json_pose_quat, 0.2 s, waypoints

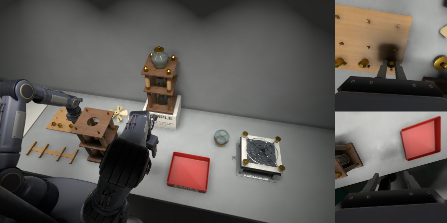R 328 -259 1051, 0 0 -100, -21 -98 0, 70. L 540 222 827, 0 0 -100, 4 -100 0, 21. Base. Camera -116 -468 1887, 63 15 -77, 21 -98 -2
{"right": {"position": [0.328, -0.259, 1.051], "rotation": [0.000, 0.994, -0.106, 0.001], "gripper": 0.070}, "left": {"position": [0.540, 0.222, 0.827], "rotation": [0.001, -1.000, -0.021, 0.002], "gripper": 0.021}, "base": [0.000, 0.000, 0.000]}

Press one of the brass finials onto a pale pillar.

{"left": {"rotation": [0.001, -1.000, -0.021, 0.001], "gripper": 0.000}}
